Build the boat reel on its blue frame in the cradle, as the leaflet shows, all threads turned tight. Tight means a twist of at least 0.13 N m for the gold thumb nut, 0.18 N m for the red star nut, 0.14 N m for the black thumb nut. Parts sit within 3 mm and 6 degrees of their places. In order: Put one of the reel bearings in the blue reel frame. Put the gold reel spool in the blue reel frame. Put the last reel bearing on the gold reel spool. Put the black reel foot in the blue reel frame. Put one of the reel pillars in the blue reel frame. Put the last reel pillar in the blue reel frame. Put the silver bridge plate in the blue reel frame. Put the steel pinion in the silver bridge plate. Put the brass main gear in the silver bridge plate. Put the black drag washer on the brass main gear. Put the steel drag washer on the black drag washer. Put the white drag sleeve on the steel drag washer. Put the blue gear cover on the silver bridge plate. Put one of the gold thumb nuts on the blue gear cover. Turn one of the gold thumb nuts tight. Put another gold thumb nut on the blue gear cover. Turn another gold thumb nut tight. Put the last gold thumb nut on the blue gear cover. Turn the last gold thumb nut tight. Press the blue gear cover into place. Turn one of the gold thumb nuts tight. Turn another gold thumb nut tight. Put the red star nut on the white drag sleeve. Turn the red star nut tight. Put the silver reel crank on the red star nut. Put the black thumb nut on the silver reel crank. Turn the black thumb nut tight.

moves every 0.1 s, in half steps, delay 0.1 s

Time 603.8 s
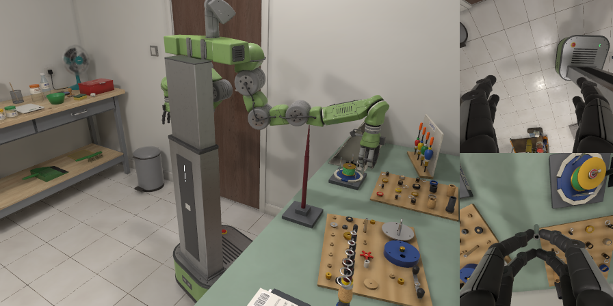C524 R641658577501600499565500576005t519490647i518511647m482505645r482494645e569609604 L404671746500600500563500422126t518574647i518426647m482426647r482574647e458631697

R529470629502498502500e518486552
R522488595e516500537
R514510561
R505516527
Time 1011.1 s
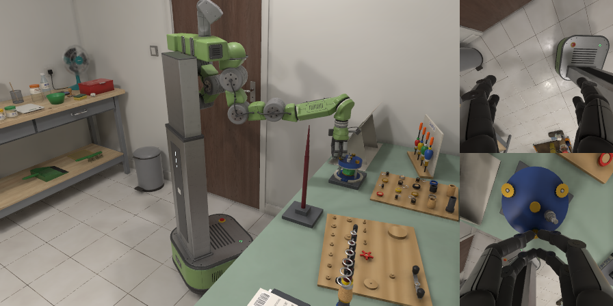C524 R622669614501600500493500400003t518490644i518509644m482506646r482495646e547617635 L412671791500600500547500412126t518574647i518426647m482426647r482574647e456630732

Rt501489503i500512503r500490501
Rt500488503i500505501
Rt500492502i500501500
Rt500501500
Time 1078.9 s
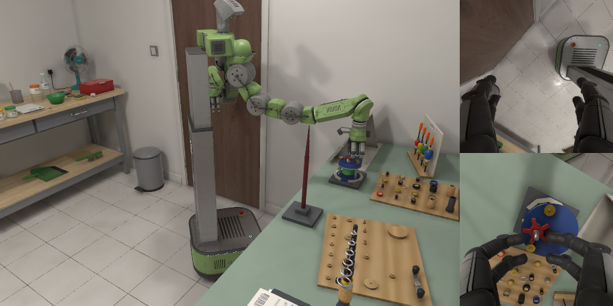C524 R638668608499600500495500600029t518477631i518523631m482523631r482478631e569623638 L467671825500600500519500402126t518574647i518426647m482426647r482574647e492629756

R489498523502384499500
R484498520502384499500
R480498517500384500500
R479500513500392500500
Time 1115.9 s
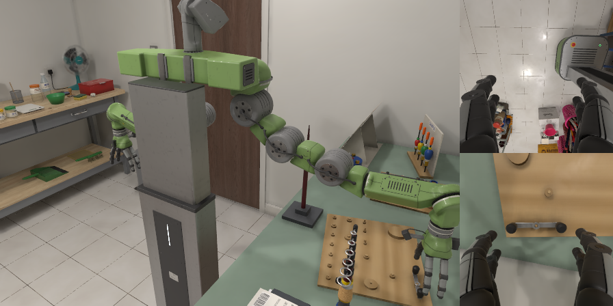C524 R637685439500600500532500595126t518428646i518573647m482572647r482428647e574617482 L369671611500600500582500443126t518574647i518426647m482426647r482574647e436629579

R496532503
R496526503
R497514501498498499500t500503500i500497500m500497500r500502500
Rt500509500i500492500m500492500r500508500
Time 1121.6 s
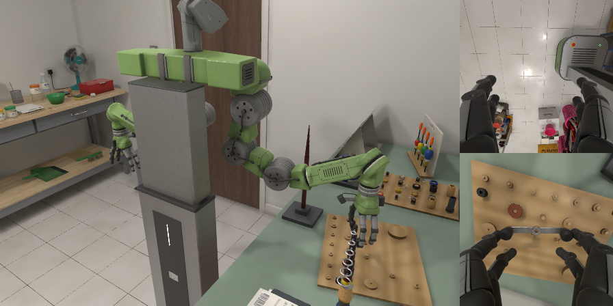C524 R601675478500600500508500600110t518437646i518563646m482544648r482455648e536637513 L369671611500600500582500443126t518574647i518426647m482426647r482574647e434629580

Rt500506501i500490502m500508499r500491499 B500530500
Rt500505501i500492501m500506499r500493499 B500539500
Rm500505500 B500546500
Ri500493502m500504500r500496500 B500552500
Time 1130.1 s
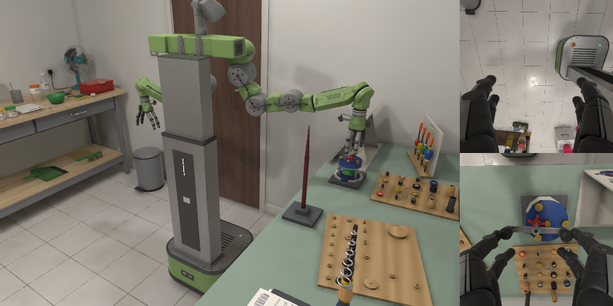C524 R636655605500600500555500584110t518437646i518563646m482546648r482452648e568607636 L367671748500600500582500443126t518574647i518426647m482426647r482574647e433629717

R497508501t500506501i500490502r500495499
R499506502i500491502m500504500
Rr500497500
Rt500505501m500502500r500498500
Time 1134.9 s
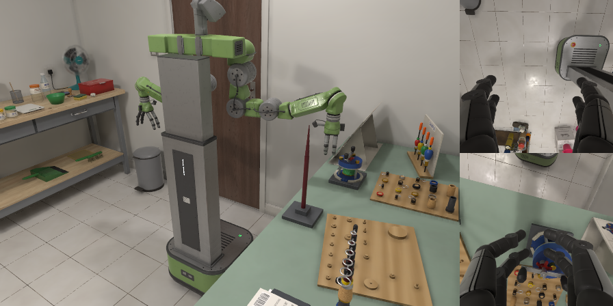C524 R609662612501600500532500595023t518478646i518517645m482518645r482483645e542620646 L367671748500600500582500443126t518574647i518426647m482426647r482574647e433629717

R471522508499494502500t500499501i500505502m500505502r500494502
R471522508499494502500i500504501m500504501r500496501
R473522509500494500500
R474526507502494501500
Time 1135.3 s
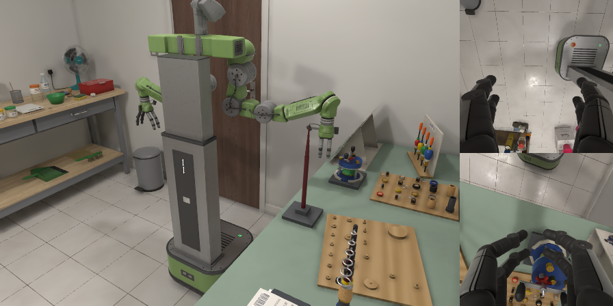C524 R604666613500600499528501596025t518478646i518520646m482520646r482480646e538623648 L367671748500600500582500443126t518574647i518426647m482426647r482574647e433629717

R480534504502494501500
R488538503500496500500e488530505
R493526501e494522504
R497510501e499510502
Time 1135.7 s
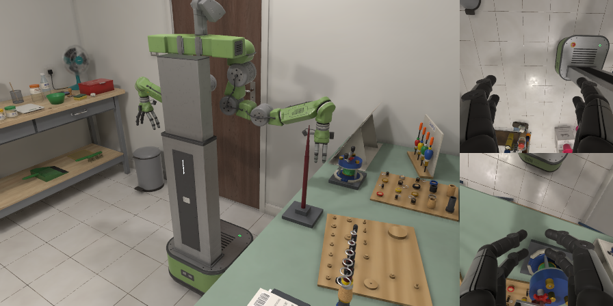C524 R600673614500600500524500597028t518478647i518522646m482522647r482478646e534628650 L366671748500600500582500443126t518574647i518426647m482426647r482574647e433629717

Re500500500
hold
B499500499
B493504491
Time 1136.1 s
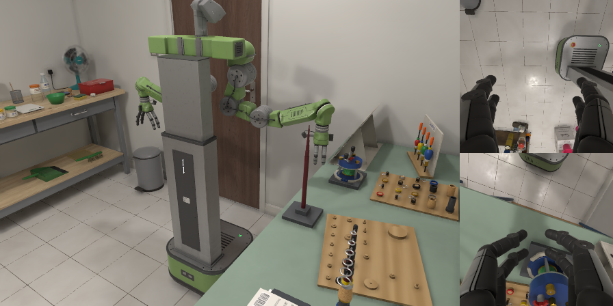C524 R600674614500600500524500597028t518478647i518522646m482522647r482478646e534630650 L367671748500600500582500443126t518574647i518426647m482426647r482574647e433629717

B481511475
B468520458
B458527444
B451531435
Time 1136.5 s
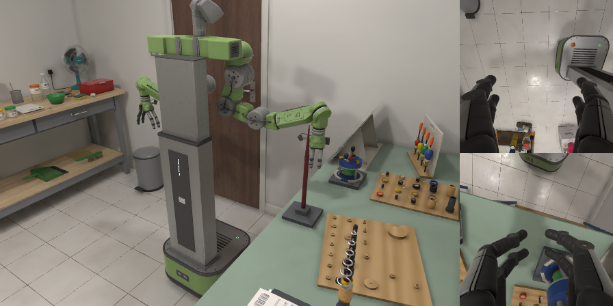C524 R590675603499600499530501595028t518478647i518522646m482522647r482478646e525629642 L366671752499600500578500438126t518574647i518426647m482426647r482574647e428629715

B448533431
B450531434
B457528441
B467521454
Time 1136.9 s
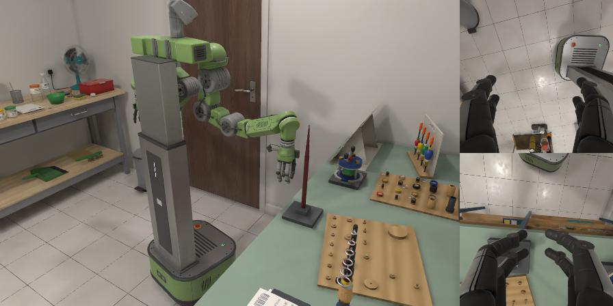C524 R544674566501600500550500587028t518478647i518522646m482522647r482478646e488629617 L356671759500600500563500423126t518574647i518426647m482426647r482574647e411629711

B479514470
B491505487
B500495495
B505483494
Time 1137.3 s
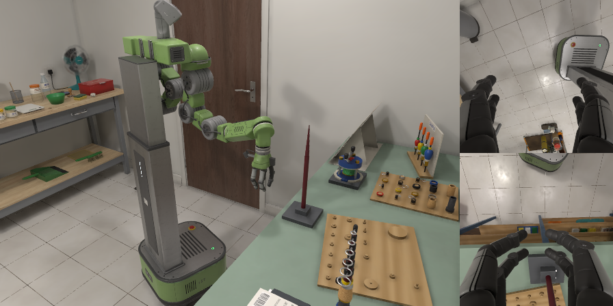C524 R527674557501600500556500583028t518478647i518522646m482522647r482478646e479630612 L354671764500600500557500418126t518574647i518426647m482426647r482574647e407629710

B507472488
B509463483
B510455479
B512448475
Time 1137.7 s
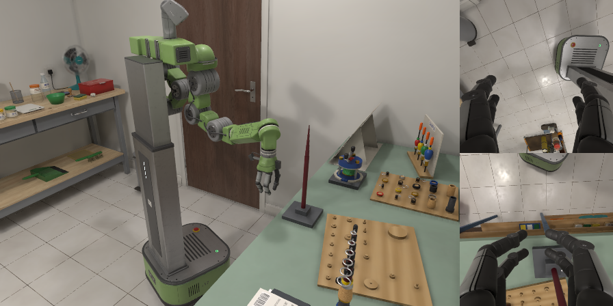C524 R533674545500600500559500581028t518478647i518522646m482522647r482478646e488630600 L369671758500600500554500416126t518574647i518426647m482426647r482574647e421629701

B513443472
B514440471
B514439471
B514439471
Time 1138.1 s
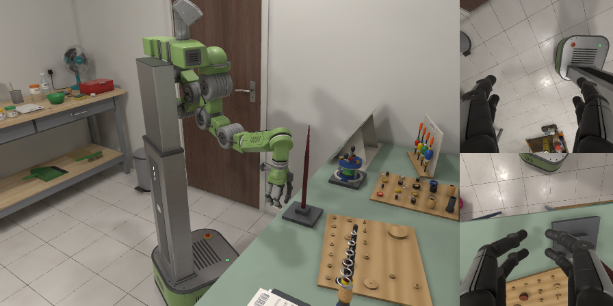C524 R541674522500600500565500576028t518478647i518522646m482522647r482478646e497630583 L391671746500600500548500412126t518574647i518426647m482426647r482574647e437629688

B513443473
B512448475
B510454478
B508462482
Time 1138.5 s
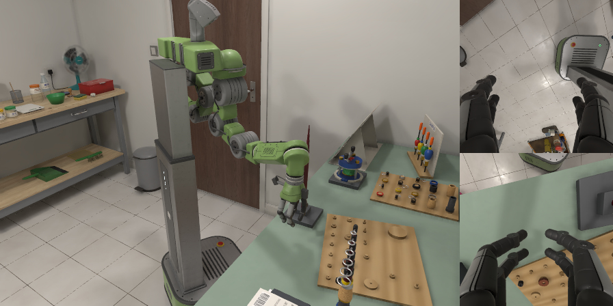C524 R548675495500600500571500571028t518478647i518522646m482522647r482478646e509629560 L417670730500600500541500409126t518574647i518426647m482426647r482574647e457629670

B506473487
B505483492
hold
hold
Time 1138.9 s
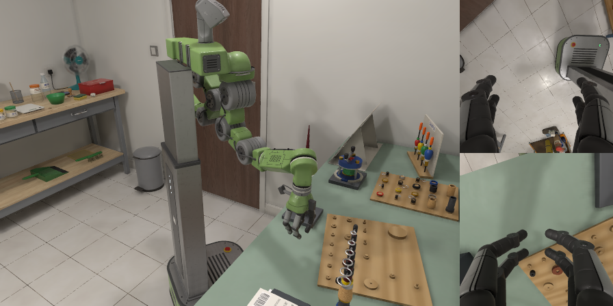C524 R550675481500600500574500568028t518478647i518522646m482522647r482478646e514629548 L429670722500600500537500407126t518574647i518426647m482426647r482574647e467630660

hold
hold
hold
R501502496
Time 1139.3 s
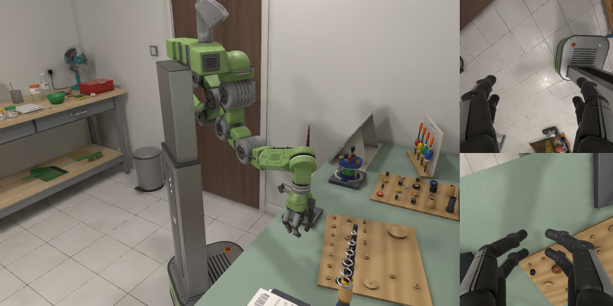C524 R550674482500600500574500568028t518478647i518522646m482522647r482478646e515629548 L429671723500600500537500407126t518574647i518426647m482426647r482574647e467629659

hold
hold
hold
R500496500t500501500m500499500
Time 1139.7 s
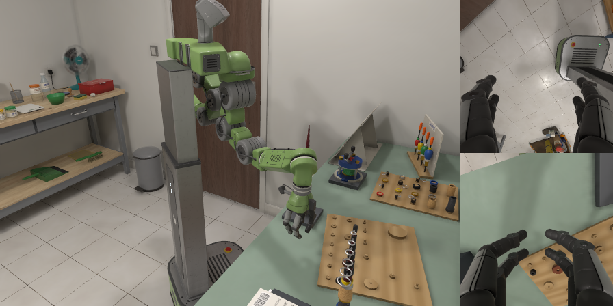C524 R550674481500600500574500568028t518478647i518522646m482522647r482478646e515629548 L429671722500600500537500407126t518574647i518426647m482426647r482574647e467629659

R509494489498506498500t500502499i500498499m500497499r500502499
R521494471498514498500t500506498i500492498m500492498r500508498
R539504443496526497500t500501500i500499500m500498500r500501500
R556516416493536495500t500504499i500494498m500494498r500506498
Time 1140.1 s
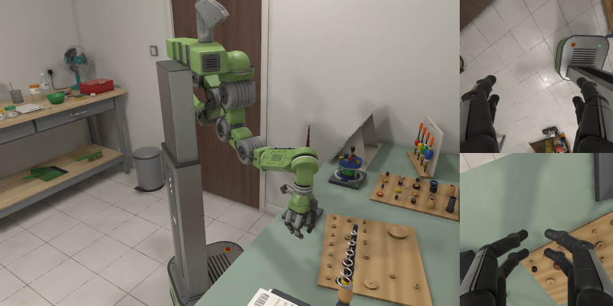C524 R553673477501600499578500563021t518482645i518519645m482518646r482482645e518628542 L429671722500600500537500407126t518574647i518426647m482426647r482574647e467629659

R568524399491544495500t500498501i500502501m500503501r500497501
R573526392487546496500r500498501
R573526396485546494500
R567530407487542496500
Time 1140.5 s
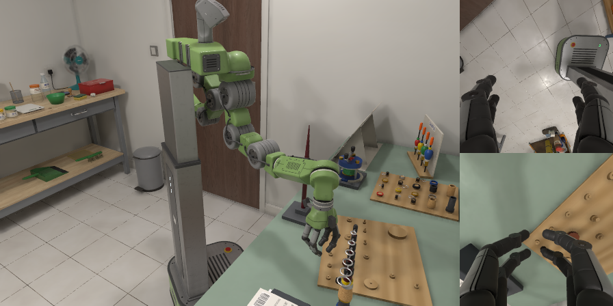C524 R566678459502600494592500540021t518481646i518518646m482518646r482481646e526626529 L429671722500600500537500407126t518574647i518426647m482426647r482574647e467629659

R549536429489532495500
R531540456492520497500
R514528480494510499500
hold
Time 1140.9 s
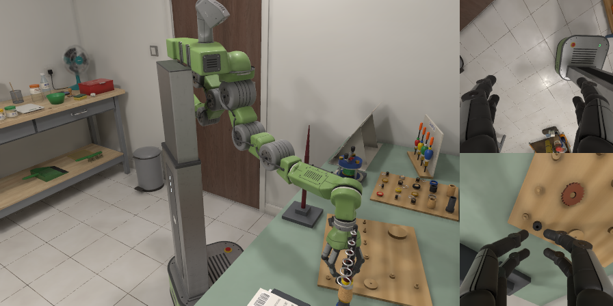C524 R576686444502599488599500517023t518480646i518519646m482520646r482480646e535621517 L429671722500600500537500407126t518574647i518426647m482426647r482574647e467629659

R498500502
R496500502498500498500
hold
hold
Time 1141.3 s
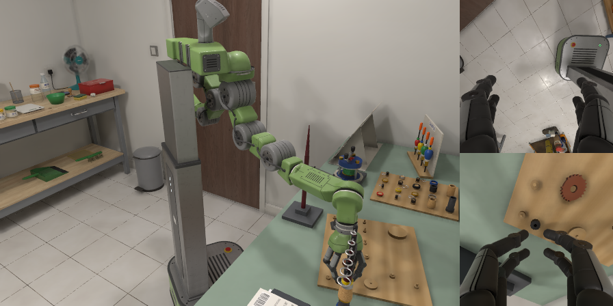C524 R577687443502599486599500516023t518480646i518519646m482520646r482480646e535622517 L429671722500600500537500407126t518574647i518426647m482426647r482574647e467629659

R500498500
hold
R498502502
R498512502
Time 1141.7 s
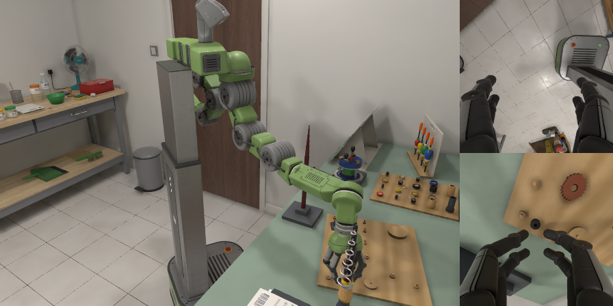C524 R577687443502599486599500516023t518480646i518519646m482520646r482480646e535622517 L429671722500600500537500407126t518574647i518426647m482426647r482574647e467629659

R498524502
R498530502
R499530504
R498520502
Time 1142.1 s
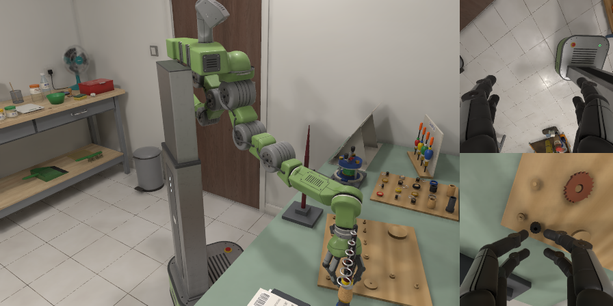C524 R577693443502599486599500516023t518480646i518519646m482520646r482480646e535624517 L429671722500600500537500407126t518574647i518426647m482426647r482574647e467629659

R498510502t500504500i500496500m500496500r500505500
hold
Rt500504500m500496500
Rt500504500i500496500m500495500r500505500
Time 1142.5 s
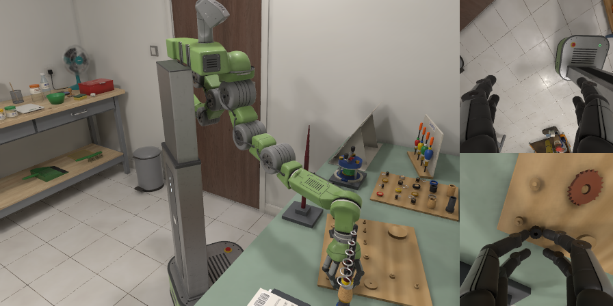C524 R577695443502599486599500516018t518483646i518517646m482518646r482483647e535624517 L429671722500600500537500407126t518574647i518426647m482426647r482574647e467629659

Rt500499500i500501500r500505500
Rm500496500
Rm500495500r500505500
Rr500505500
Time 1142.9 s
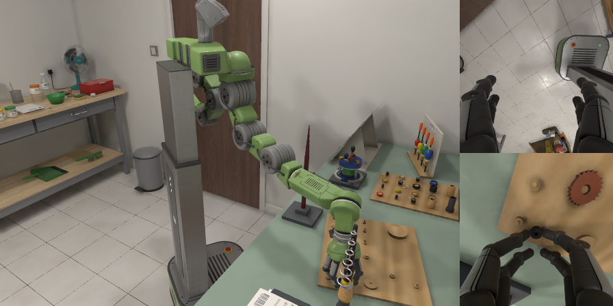C524 R577695443502599486599500516019t518483647i518518647m482513646r482488647e535624517 L429671722500600500537500407126t518574647i518426647m482426647r482574647e467629659

Rm500495500r500505500
Rm500495500r500505500
Rm500495500
Rt500502500i500497500m500498499r500502499
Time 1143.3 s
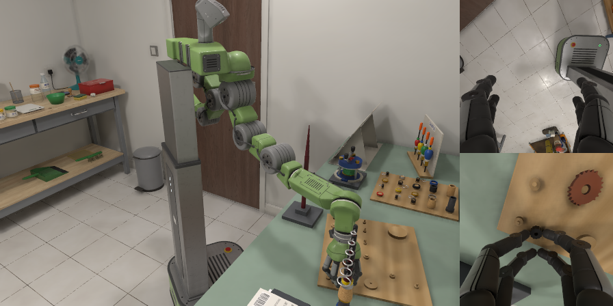C524 R577695443502599486599500516019t518482647i518518646m482508647r482494647e535624517 L429671722500600500537500407126t518574647i518426647m482426647r482574647e467629659

Rt500506498i500492497m500493496r500508496
Rt500505500i500496500m500497499r500502499
Rt500501499i500498499m500497499r500503499
Rt500504498i500494498m500492497r500508497
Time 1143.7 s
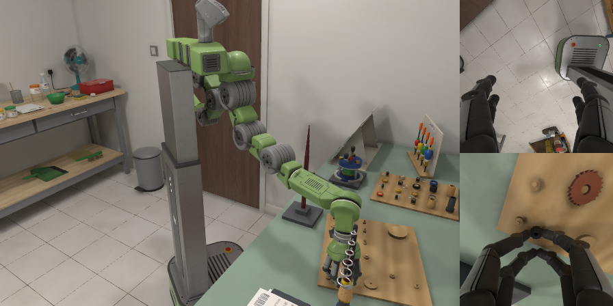C524 R577695443502599486599500516016t518484647i518517647m482507647r482494647e535624517 L429671722500600500537500407126t518574647i518426647m482426647r482574647e467629659

Rt500507497i500487495m500487494r500513494
Rt500509497i500487495m500486493r500514493
hold
hold
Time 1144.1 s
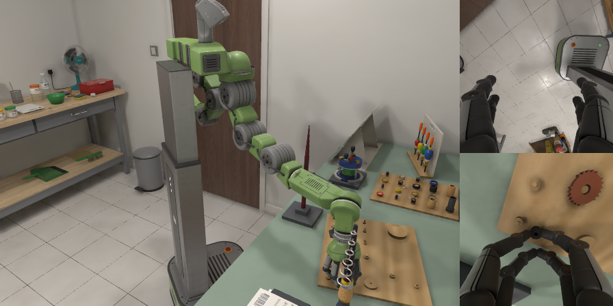C524 R577695443502599486599500516015t518485646i518515646m482506646r482495646e535624517 L429671722500600500537500407126t518574647i518426647m482426647r482574647e467629659

R498486502m500487494
R497472504500498500500
R488452516500486500500
R476440533500468500500
R456442564500440500500
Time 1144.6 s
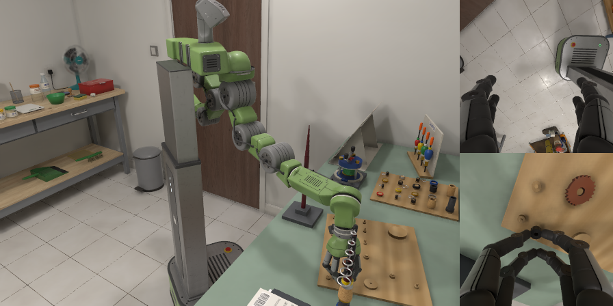C524 R576690444503599486598500519014t518485646i518515646m482506646r482495646e534624519 L429671722500600500537500407126t518574647i518426647m482426647r482574647e467629659

R437452591502414500500e441544576
R425460608502394502500
R420462615502386502500
R424466613502388502500
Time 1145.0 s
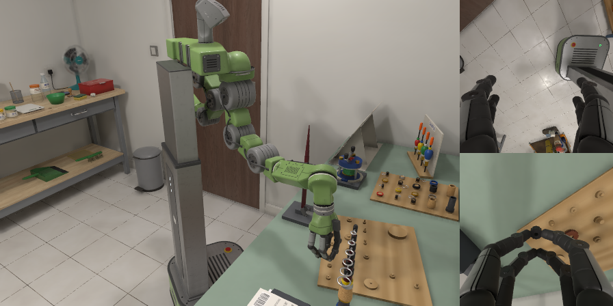C524 R565679461510599489573500568014t518485646i518515646m482506646r482495646e522632534 L429671722500600500537500407126t518574647i518426647m482426647r482574647e467630659

R430472602502398502500
R449486577502422502500
R466498551502448502500
R483504524502474502500
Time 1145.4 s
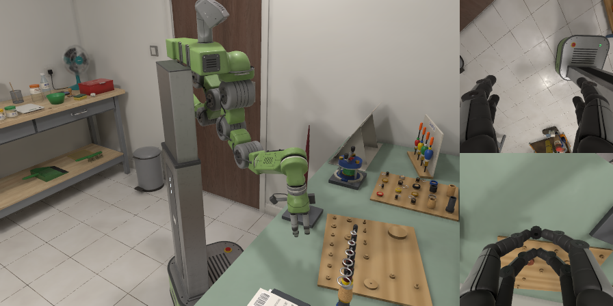C524 R551673481514599497512501599014t518485646i518515646m482506646r482495646e512635550 L429671722500600500537500407126t518574647i518426647m482426647r482574647e467630659

hold
hold
hold
hold
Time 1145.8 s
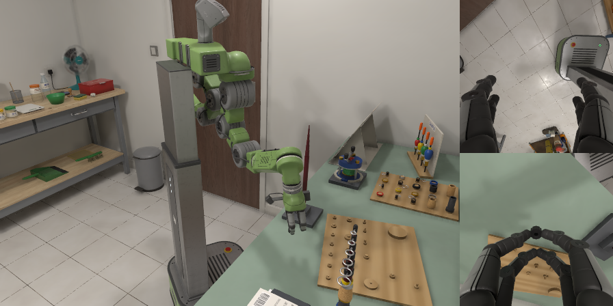C524 R549674484514599499501501600014t518485646i518515646m482506646r482495646e511635552 L429671722500600500537500407126t518574647i518426647m482426647r482574647e467629659

hold
R500500502
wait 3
B500503500
B501510500
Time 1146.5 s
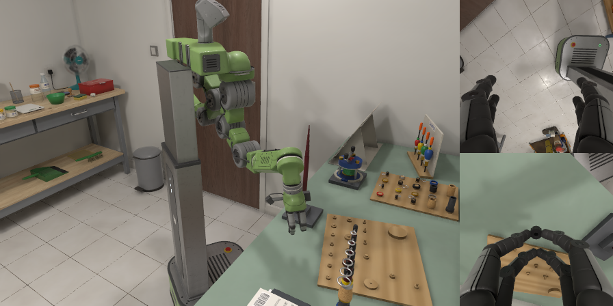C524 R549674484514599500501500600014t518485646i518515646m482506646r482495646e511635552 L429671722500600500537500407126t518574647i518426647m482426647r482574647e467629659

B502522500
B503534500
B503545500
B504553500
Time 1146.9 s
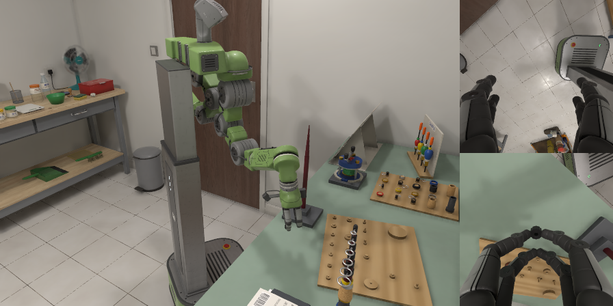C524 R546675493514599500501500600014t518485646i518515646m482506646r482495646e508635560 L426670731500600501537501407126t518574647i518426647m482426647r482574647e465630667

B505559499
B505563499
B505565500
B505565500
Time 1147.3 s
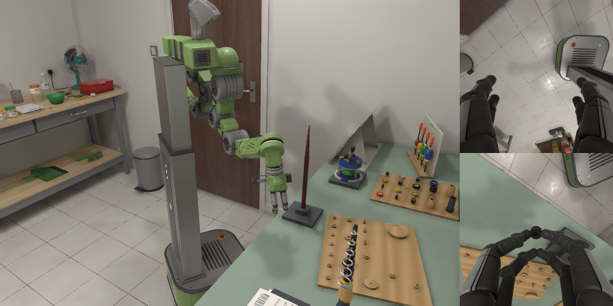C524 R538674518514599499501500600014t518485646i518515646m482506646r482495646e501635582 L419671756500600500537500407126t518574647i518426647m482426647r482574647e458630690

B505562500
B505557500
B504551500
B504542499
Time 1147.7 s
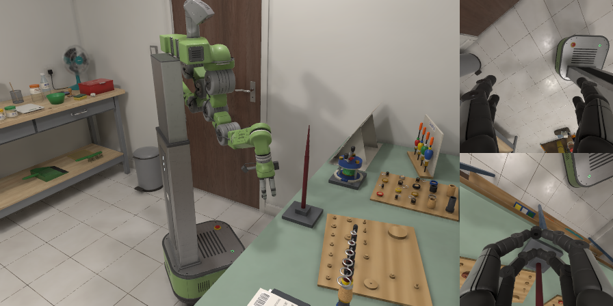C524 R530674545514599499501501600014t518485646i518515646m482506646r482495646e492635612 L410671783500600500537500407126t518574647i518426647m482426647r482574647e448629719

B502531499
B502520500
B501509501
B508502509
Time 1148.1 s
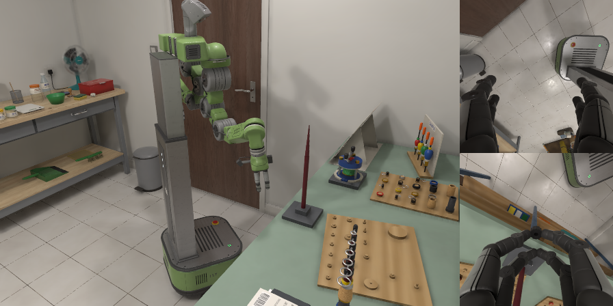C524 R527674554514599499501501600014t518485646i518515646m482506646r482495646e489635621 L407671793500600500537500407126t518574647i518426647m482426647r482574647e446629729

B521501524
B536504541
B546506553
B552507559
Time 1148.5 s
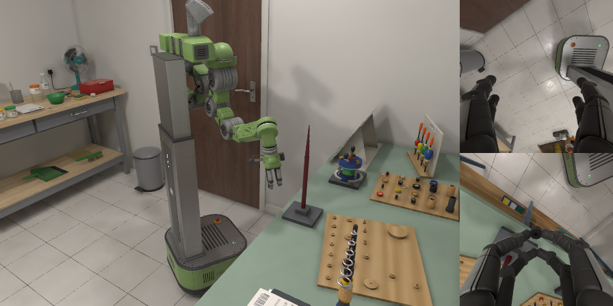C524 R545675564514599501493500600014t518485646i518515646m482506646r482495646e499635627 L406670792500600501545500410126t518574647i518426647m482426647r482574647e449630732

B553507559
B547506553
B536504542
B521503526
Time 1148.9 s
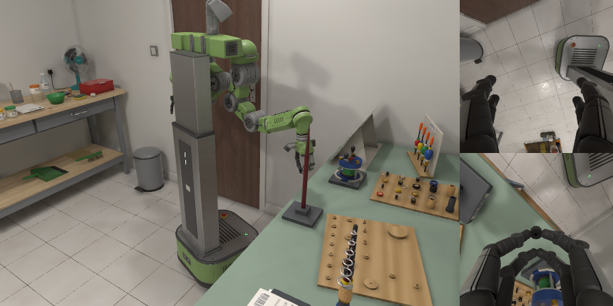C524 R584674598513599502476501597014t518485646i518515646m482506646r482495646e529635652 L409671798499600500559500420126t518574647i518426647m482426647r482574647e460629745

hold
hold
hold
hold
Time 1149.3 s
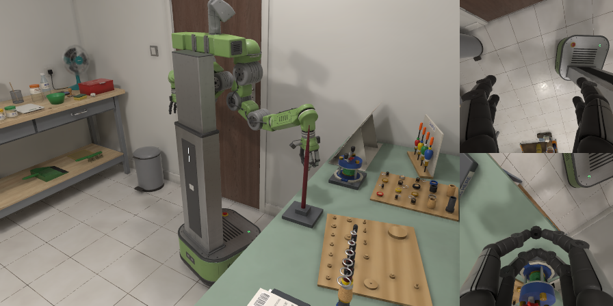C524 R585674599514599503474500597014t518485646i518515646m482506646r482495646e531635654 L406671797500600500561500421126t518574647i518426647m482426647r482574647e460629747

hold
hold
hold
hold
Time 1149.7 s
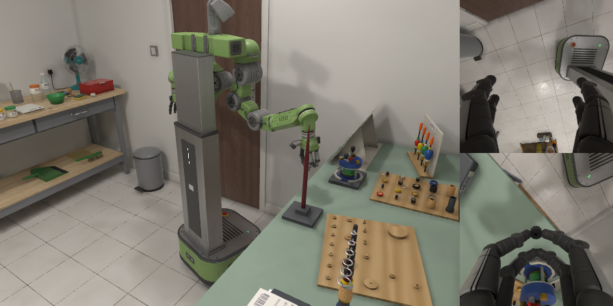C524 R586674600513599503474500597014t518485646i518515646m482506646r482495646e531635654 L407671797500600500561500421126t518574647i518426647m482426647r482574647e460630746

hold
R516468502500504500500
R542434506500510500500
R583406510500520500500
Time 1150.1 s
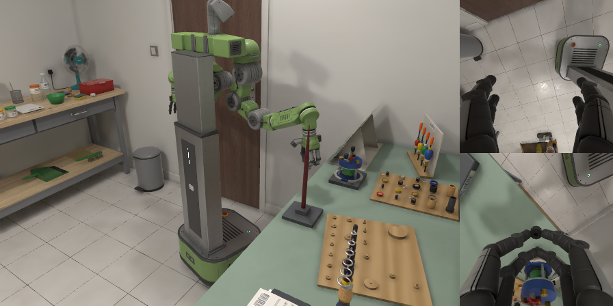C524 R590668600513599503477500597014t518485646i518515646m482506646r482495646e533631653 L407671797500600500561500421126t518574647i518426647m482426647r482574647e460629746

R617400515500528500500
R641414518500534500500e592434463
R649442518500536498500
R647472517500536498500
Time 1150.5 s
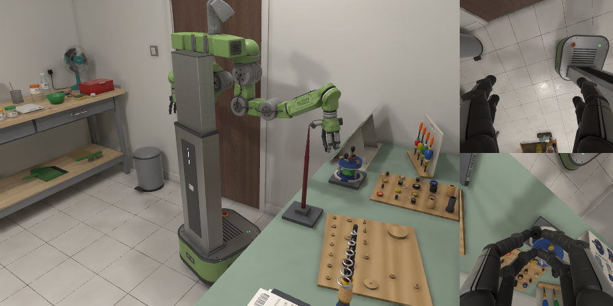C524 R617651604513599500500500600014t518485646i518515646m482506646r482495646e551618646 L407671797500600500561500421126t518574647i518426647m482426647r482574647e460629747

R633494517500534498500
R599518514500526498500
R561534509499516496500
R526532504499508496500
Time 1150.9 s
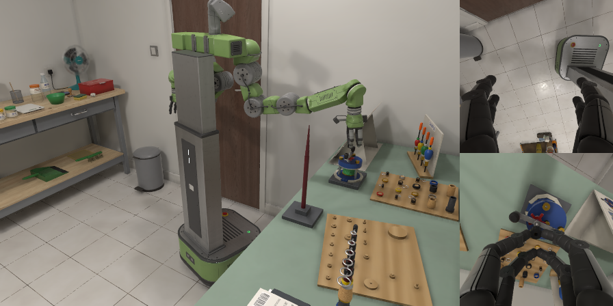C524 R638653607512599498517499598014t518485646i518515646m482506646r482495646e565613644 L407671797500600500561500421126t518574647i518426647m482426647r482574647e460629747

R506518501
R496506497
hold
hold
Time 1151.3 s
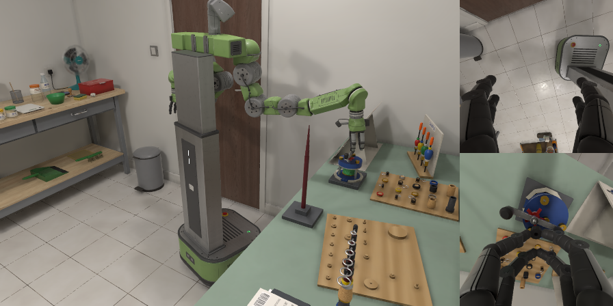C524 R640656607514599498519500598014t518485646i518515646m482506646r482495646e566615644 L407671797500600500561500421126t518574647i518426647m482426647r482574647e460630747

hold
R492502501
R486504502
R484504502
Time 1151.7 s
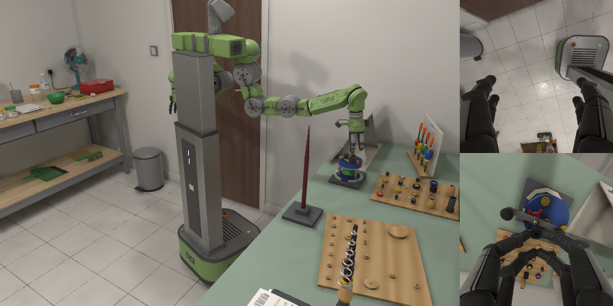C524 R639657607514599498519500598014t518485646i518515646m482506646r482495646e566615644 L407671797500600500561500421126t518574647i518426647m482426647r482574647e460630746

R486502502
R492508501
R496512501
R498514502
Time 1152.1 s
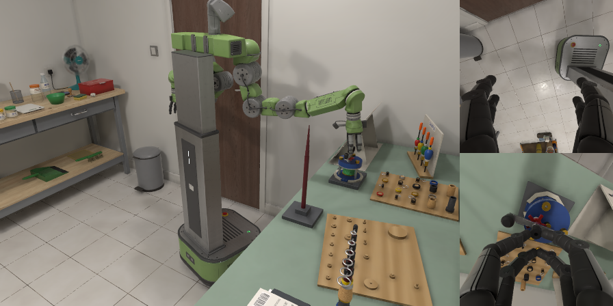C524 R637659607514599498519500598014t518485646i518515646m482506646r482495646e564618645 L407671797500600500561500421126t518574647i518426647m482426647r482574647e460630746

R498508500
hold
R498500500
hold
